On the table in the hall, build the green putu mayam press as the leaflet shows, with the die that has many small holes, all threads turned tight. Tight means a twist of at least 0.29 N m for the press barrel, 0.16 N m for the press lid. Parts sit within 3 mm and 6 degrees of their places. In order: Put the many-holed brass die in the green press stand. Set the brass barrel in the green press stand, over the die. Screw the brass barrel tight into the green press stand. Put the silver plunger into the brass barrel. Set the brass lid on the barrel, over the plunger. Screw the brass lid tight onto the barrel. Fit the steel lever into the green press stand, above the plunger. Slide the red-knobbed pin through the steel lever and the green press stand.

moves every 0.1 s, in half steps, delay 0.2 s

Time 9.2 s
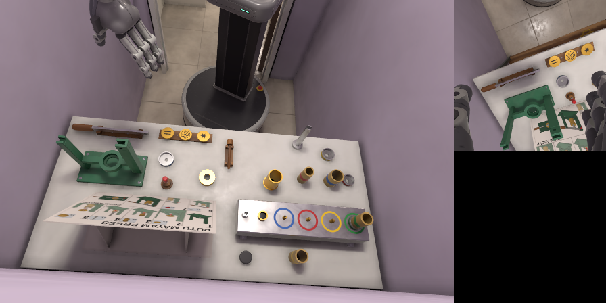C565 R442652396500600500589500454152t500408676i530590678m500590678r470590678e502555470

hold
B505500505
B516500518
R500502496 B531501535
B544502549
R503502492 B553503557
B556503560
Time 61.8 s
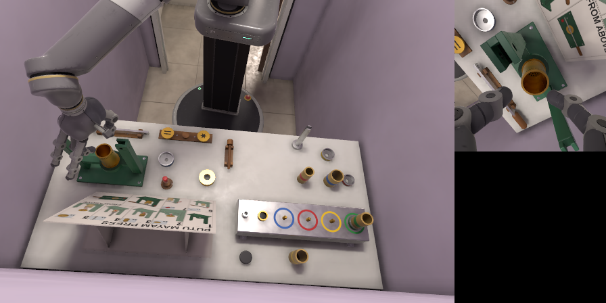C565 R423685343500600500439500421046t500463675i530623658m500533677r470624657e495580399

R586446537
R595462533t500504500i500501500m500494499
R603472528t500513497i500498502m500480494r500498502
R606482524t500503500i500499501m500495499r500501499
R608488522t500499501i500500501m500505502r500502498
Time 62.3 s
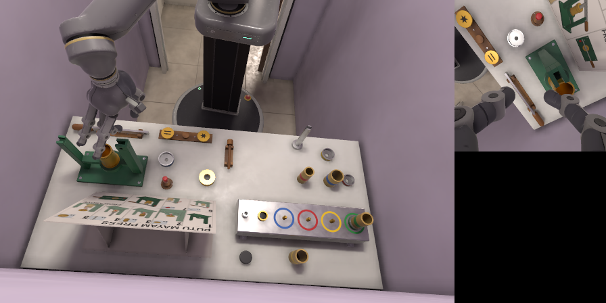C565 R449670353500600499440499420031t500470675i530625657m500524676r470623659e514560417

R609496517
R609500515502498500500e543478547
R607504516r500503497
R609506515
R607508514m500501500
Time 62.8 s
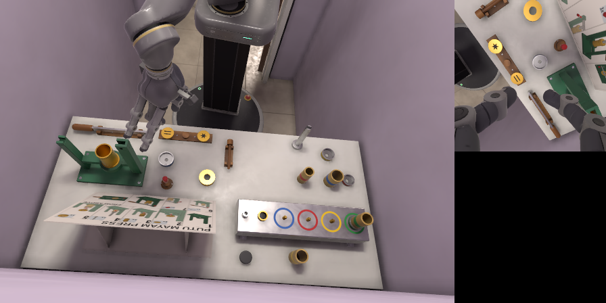C565 R476668358499600500440499420036t500469676i530624657m500528678r470623659e524553429

R607508514502498498500
R607510514
R607512514
R607512514
R607514514500498500500e527498521
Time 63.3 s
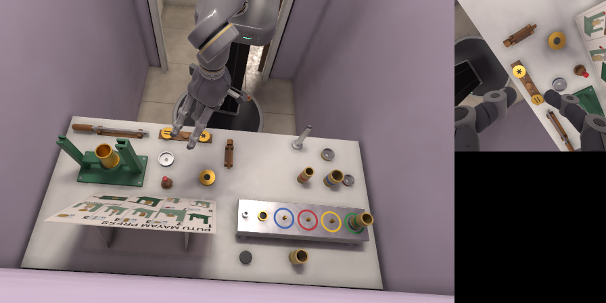C565 R506671362500600500441500419037t500469676i530624657m500529678r470622659e531549440

R607514514e531500518
R607516514
R607516514
R607518514500498498500
R605518514
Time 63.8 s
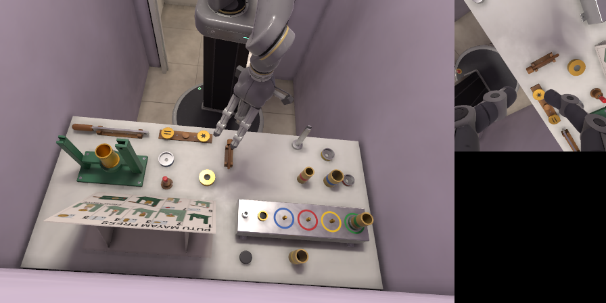C565 R538675366499600500442500419037t500469676i530624657m500529678r470622659e540549446

R605520514
R605522512
R605526512500498498500e552520499
R605530512
R603534512
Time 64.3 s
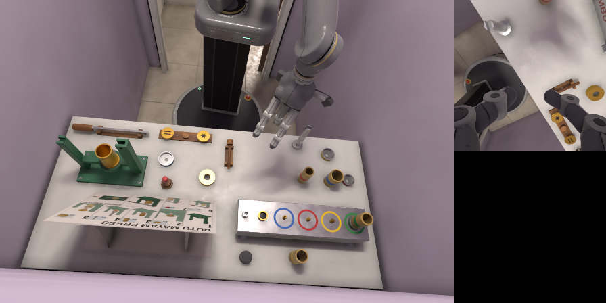C565 R565681369499600500442500418037t500469676i530624657m500529678r470622659e548551446

R594542511
R582548511500498498500
R557550506
R529546502
R508526501
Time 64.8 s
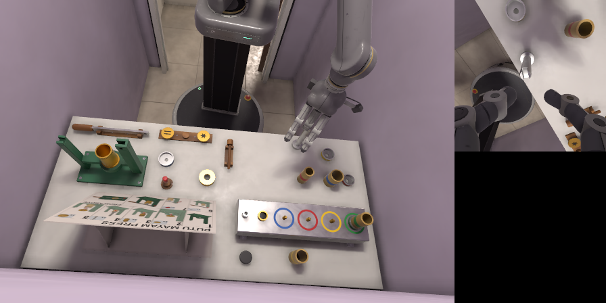C565 R590692372499600500444500417037t500469676i530624657m500529678r470622659e564559445

R500506500
hold
hold
hold
hold
R498516500
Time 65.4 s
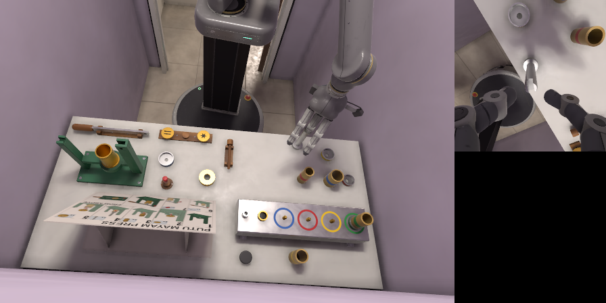C565 R593697372500600500444500417037t500469676i530624657m500529678r470622659e568563442

R498534500
R498544500
R498542500t500505500m500495500r500502498
R498538502t500512500m500487500
R498530500t500512500
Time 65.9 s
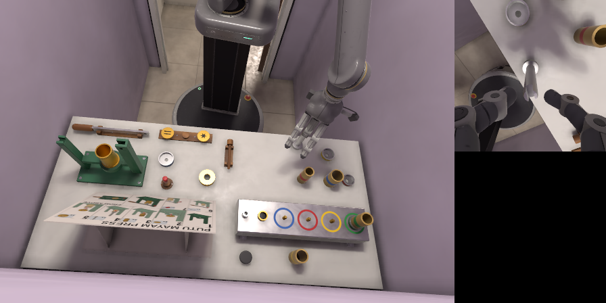C565 R592705372500600500444500417036t500469676i530624657m500529678r470622659e571566439

R498518500r500503497
Rt500506498i500498502m500490496r500502498
Rt500515493i500493506m500476488r500499501
Rt500524488i500493506m500463479r500496503
Rt500525487i500492506m500462478r500493505
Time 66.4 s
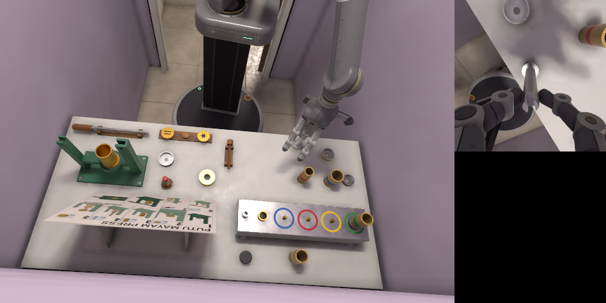C565 R592710372500600500444500417017t500479676i530624658m500519678r470621661e572568437

Rt500526488i500492506m500461479r500492506
Ri500492506r500492506
Ri500492505m500460478r500492505
R500496500i500492505r500493505
R500492500i500492505r500495503
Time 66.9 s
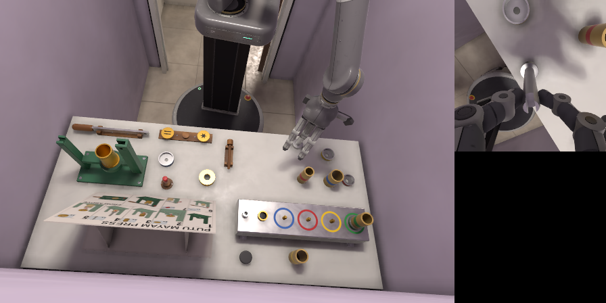C565 R592710372500600500444500417014t500480675i530612667m500518678r470611668e572568437

R500482500i500492505r500495503
R500472500i500492504r500499500e496490517
R500460500r500498501
R500452500i500496502r500498501
R498458500i500496502r500496502
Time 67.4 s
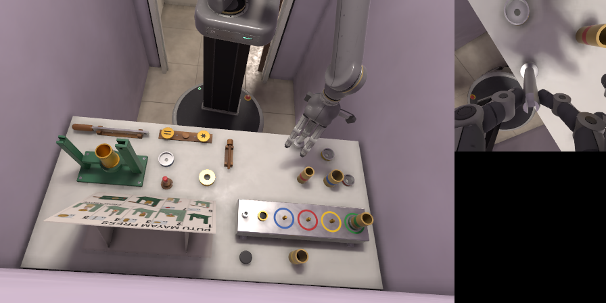C565 R592704372500600500444500417014t500480675i530598675m500518678r470604672e571566440

R498468500
R500482500
Ri500499500r500497501
R500500500
hold
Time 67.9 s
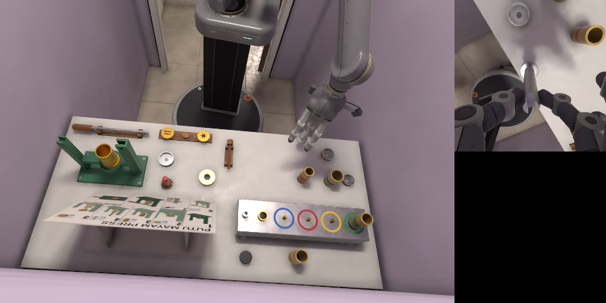C565 R592697372500600500444500417014t500480675i530595677m500518678r470600674e568563443

Rr500497501
hold
hold
R498500500
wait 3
R484478500
R464456499500498500500
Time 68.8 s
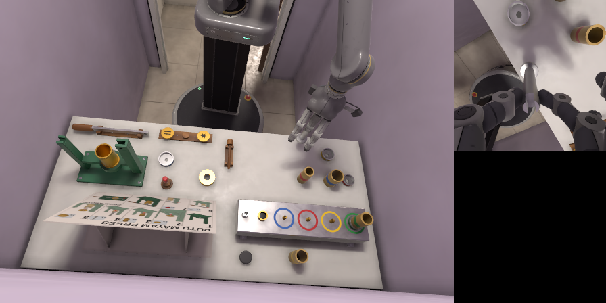C565 R592697372500600500444500417014t500480675i530594676m500518678r470595676e568563443

R433448499
R411452498500496500500
R400460495
R396464496500496502500
R397468498500494502500
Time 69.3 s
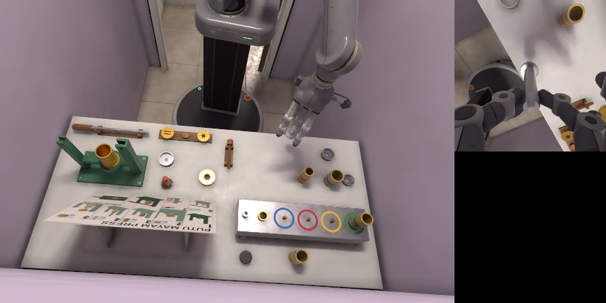C565 R573686372501600499446500416014t500480675i530594676m500518678r470595676e554554446

R396470496500494502500
R394470494500496502500
R394472494502496502500e459486508
R394474494502494502500e463488507
R396474494500494502500e462490505
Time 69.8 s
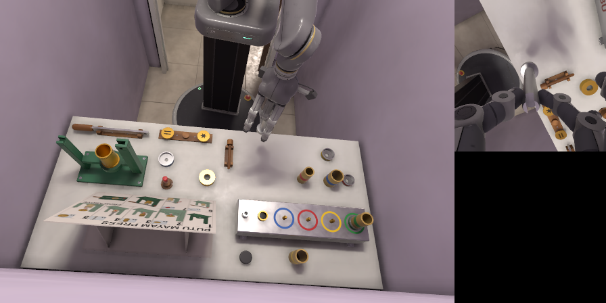C565 R544677370500600499450500414014t500480675i530594676m500518678r470595676e539548449

R396474494
R394474494500496500500
R394476494500494502500
R394476492500496502500
R394478494500496502500
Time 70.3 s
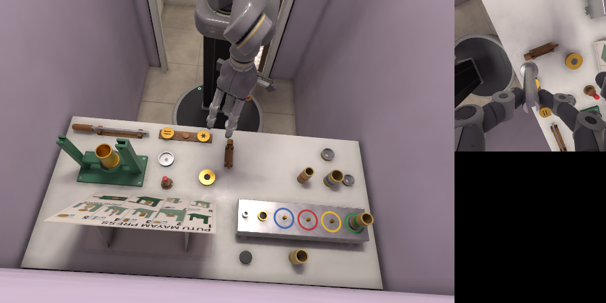C565 R515671369500600499454499411014t500480675i530594676m500518678r470595676e528546450

R394478494500496502500
R394478494500496502500
R394480494500494500500
R394480492498494500500e491510465
R394480492498496502500
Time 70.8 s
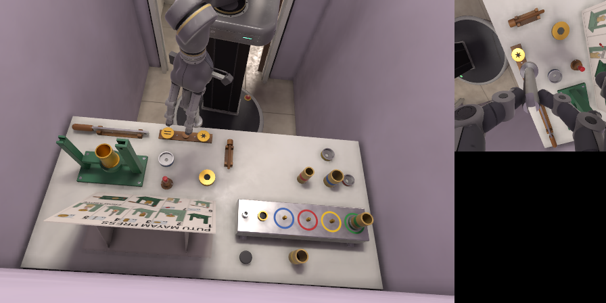C565 R489665368500600499458499409014t500480675i530594676m500518678r470595676e524546446

R396482490500496502500
R393484488500496502500
R393484484498494502500
R394484480498494500500
R397486472500496500500
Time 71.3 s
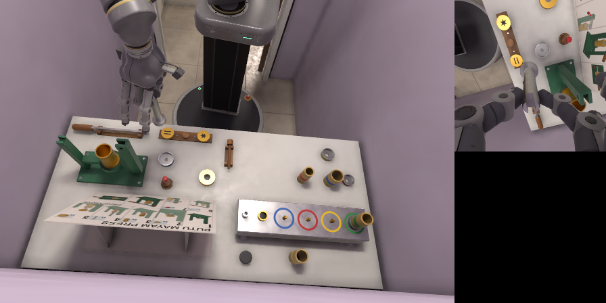C565 R459661365500600499462499407014t500480675i530594676m500518678r470595676e520550435

R400490463500496502500
R406494450498494502500
R413498441498494500500
R424512432498494500500e447562435
R438526430496494503500e453564440
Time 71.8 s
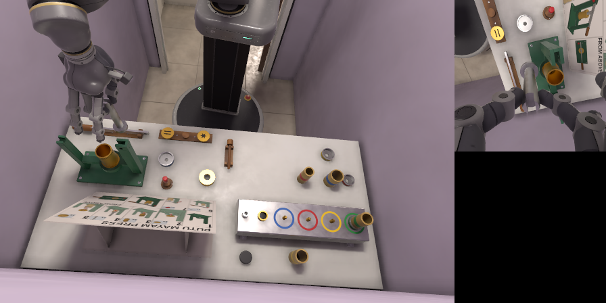C565 R432658355500600499467499405014t500480675i530594676m500518678r470595676e507560417

R465538448
R484538474
R497524490
R501506496498500500500
hold
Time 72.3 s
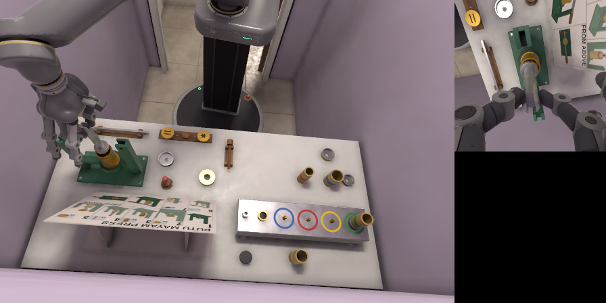C565 R420666342500600498471498404014t500480675i530594676m500518678r470595676e495575403

hold
R500498502
hold
R500504500
R500514500
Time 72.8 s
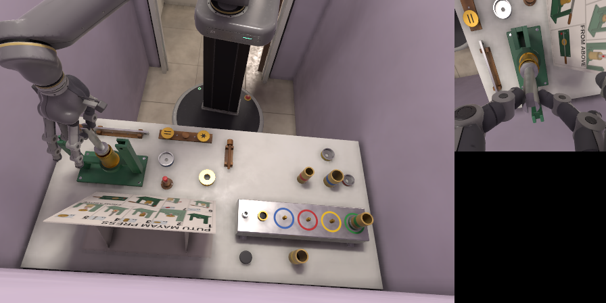C565 R420667341500600498471498404014t500480675i530594676m500518678r470595676e495575403

R500522500
R500526500
R500534502
R500552502
R500566500
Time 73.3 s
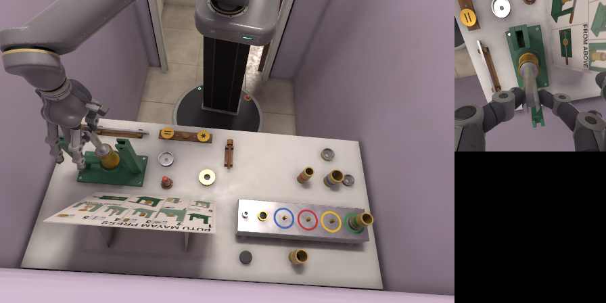C565 R420672341500600497471497404014t500481675i530594676m500518677r470595676e495576402

R502572498
R502568500
R502558502
R502550502
R502544500
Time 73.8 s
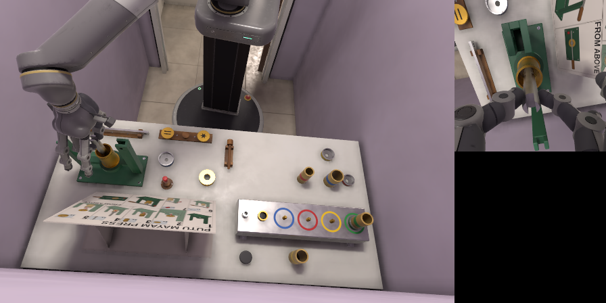C565 R420685341500600498471498404014t500481675i530594676m500518677r470595676e493580399

R502534500
hold
R500518502
hold
hold
Rt500513495m500479491
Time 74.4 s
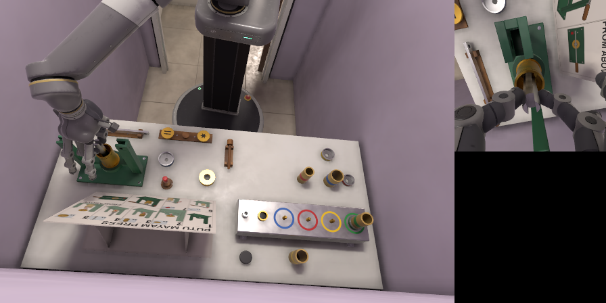C565 R420690341499600497471497404014t500481675i530594676m500518677r470595676e493582398

R500516502t500500501m500499500
Rt500498500m500501500
Rt500497500m500502500
Rt500497500m500502500
R500494500t500492500i500509496m500507500r500508496
R500474500t500491500i500517491m500509500r500517491e510494501
R500452500i500517491m500507500r500517491e513484508
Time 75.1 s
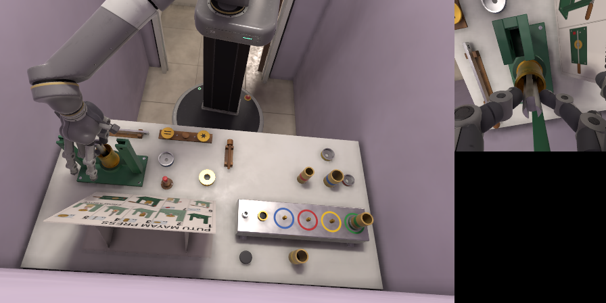C565 R420692341500600498471498404022t500477675i530595676m500522678r470595676e493583397

R502444500t500496500i500516489m500503500r500516490
R500450502i500514490r500514489
R500472500i500511491r500511491
R500492498i500508494
Rt500499500r500504497
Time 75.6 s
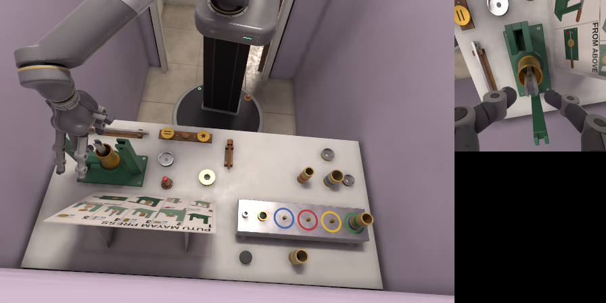C565 R420680342500600497471497404037t500469675i530619662m500530678r470619662e495579400

Ri500502498
R504500501500498500500t500495500m500504500r500501499
R516490500500494500500t500487500m500513500
R534486495500488500500t500484500m500516500
R558506494500478500500r500503497
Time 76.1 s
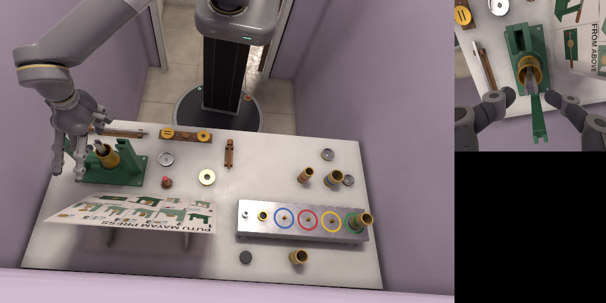C565 R421680342500600498472498404041t500467675i530624657m500531678r470624658e495579400

R578534495502470500500
R586546494502466500500
R584546495502466502500
R582544497500466500500
R582542497500466500500e534494501
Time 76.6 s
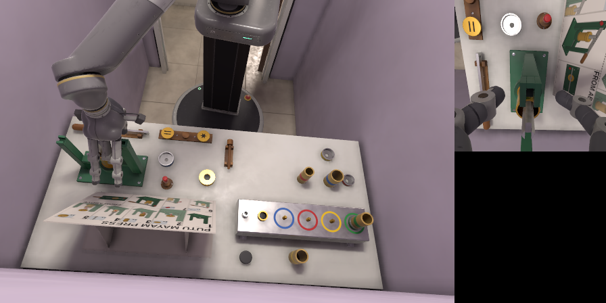C565 R439686340500600498497498400069t500453675i530624657m500546678r470623659e502574403

R580540497500466500500
R582540495502466500500
R580538495502466500500
R578538493500466500500
R578536493500466500500
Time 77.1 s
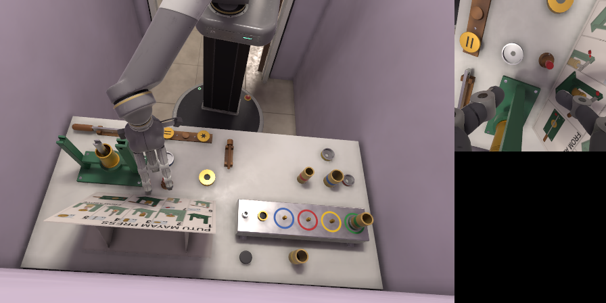C565 R464698339500600499532499405070t500452675i530624657m500546678r470623659e513572403

R578538493500466500500
R578540491500466500500
R576542492500468500500e529514488
R575544490500468500500
R576550492500466500500
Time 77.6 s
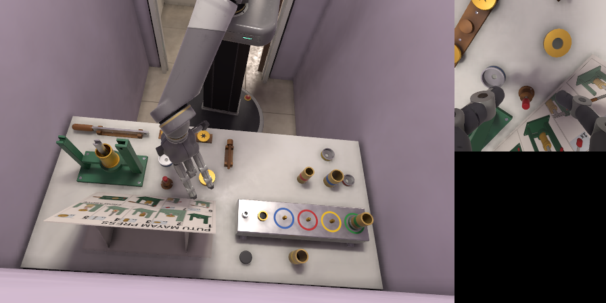C565 R483708337500600500559500419070t500452675i530624657m500546678r470623659e517573402

R568560493500470500500
R556568494500476500500
R536562495500484500500r500503497
R516546498
R504524499
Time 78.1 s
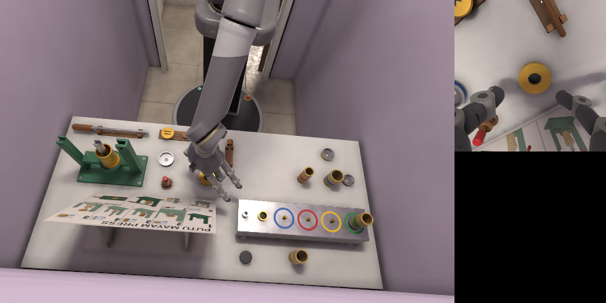C565 R501724335500600501578501438070t500452675i530624657m500546678r470623659e524580397

R500508502
hold
hold
R500516500
R500532500t500504500m500496500r500502498
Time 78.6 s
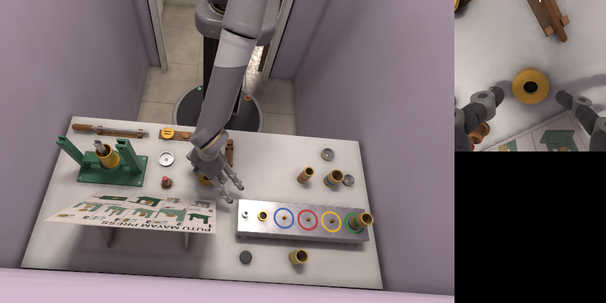C565 R502729335500600500579500439070t500452675i530624657m500546678r470622659e524584394

R500536500t500512500m500488500
R498530498
R498518500t500503500m500496499
R500506500t500510498i500496504m500484496r500501499
R502502502500498500500t500520495i500493506m500468490r500497502
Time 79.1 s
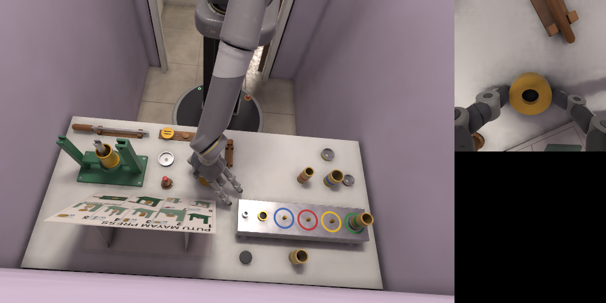C565 R502736334500600500579500439055t500460676i530624657m500539678r470621660e523589390

Rt500527492i500493506m500459485r500494505
R500500500i500492506r500493505
Rt500529491i500492506m500459484r500495504
R500498500i500492506m500459485r500495503
R500494500i500492505r500494504
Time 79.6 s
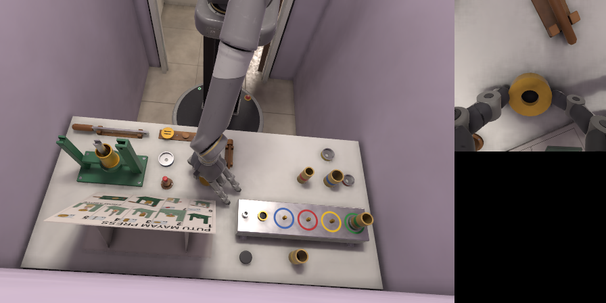C565 R502737335500600500580500439052t500461675i530615665m500536677r470612667e523589390

R500484500i500492505e507490505
R500472500i500492505r500494503e510484511
R500460500i500492505e506476517
R498452500r500496502e505472520
R500458500r500494503
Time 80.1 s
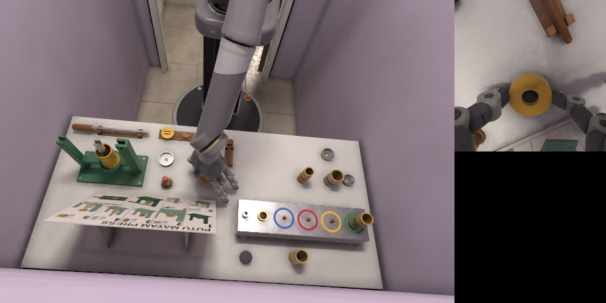C565 R503733335500600500580500439052t500461675i530604672m500536677r470604672e524587392

R500468500
R500482500
Rr500496501
hold
hold
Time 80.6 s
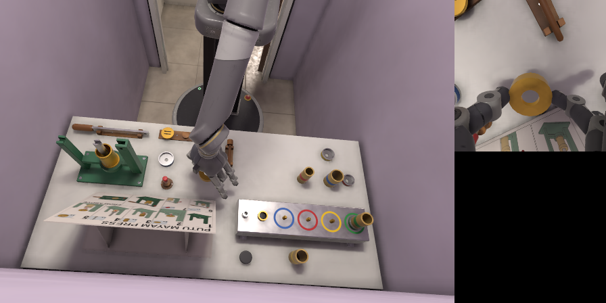C565 R502724335500600500580500439051t500461675i530599675m500536677r470597675e525581396

R492474501500502500500
R484448500500504500500
R466428503500506500500
R452420505500510500500
R440418504500512500500
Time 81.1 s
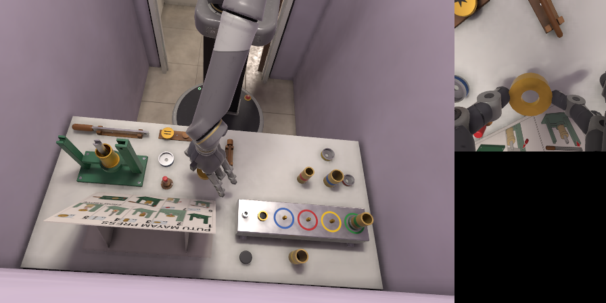C565 R500717335500600500578500438051t500461675i530599675m500536677r470595676e524578398

R434420505500512500500
R432422505502512500500e481476525
R430424506502514500500e483480521
R428428506500514500500e478482519
R424432506500514500500
